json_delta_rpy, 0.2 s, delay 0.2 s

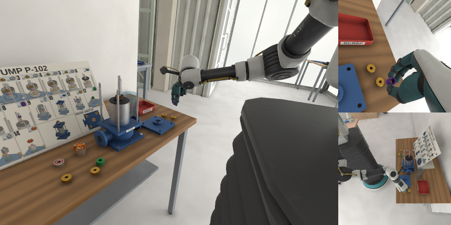R 333 -642 106, 0 1 -100, 35 -94 -1, 11, tips 15 34 124, 23 61 125, 6 58 124, -10 42 59, -22 41 54. Base. Camera 218 204 435, 15 -90 -42, -97 -21 10

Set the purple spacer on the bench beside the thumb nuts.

{"arm": {"position": {"x": -10.2, "y": -13.3, "z": -25.8}, "rotation": {"roll": 0.2, "pitch": -0.3, "yaw": -3.0}, "grip": 0.00, "thumb": {"thumb_x": 0.1, "thumb_y": 1.1, "thumb_z": -0.7}, "index": {"index_x": -0.4, "index_y": -2.0, "index_z": -0.5}, "middle": {"middle_x": 0.0, "middle_y": -1.4, "middle_z": -0.7}, "little": {"little_x": -0.7, "little_y": 1.0, "little_z": -1.1}}}
